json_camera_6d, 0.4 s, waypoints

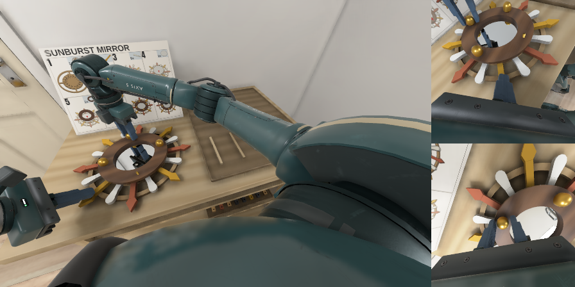R -300 -32 500, 0 70 71, 89 33 -32, 32. L -328 128 366, 33 3 94, 67 70 -25, 0. Base. Head -37 46. Camera 1187, 0 -70 -72
{"right": {"position": [-0.300, -0.032, 0.500], "rotation": [0.462, -0.631, 0.623, 0.887, 0.331, -0.322], "gripper": 0.032}, "left": {"position": [-0.328, 0.128, 0.366], "rotation": [0.664, -0.718, -0.208, 0.673, 0.695, -0.253], "gripper": 0.000}, "base": [0.000, 0.000, 0.000], "head": [-0.650, 0.799]}

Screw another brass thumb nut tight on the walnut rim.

{"right": {"position": [-0.301, -0.031, 0.500], "rotation": [-0.450, -0.640, 0.622, 0.893, -0.322, 0.314], "gripper": 0.032}, "left": {"position": [-0.328, 0.130, 0.369], "rotation": [0.671, -0.714, -0.198, 0.663, 0.698, -0.269], "gripper": 0.000}, "base": [0.000, 0.000, 0.000], "head": [-0.650, 0.799]}
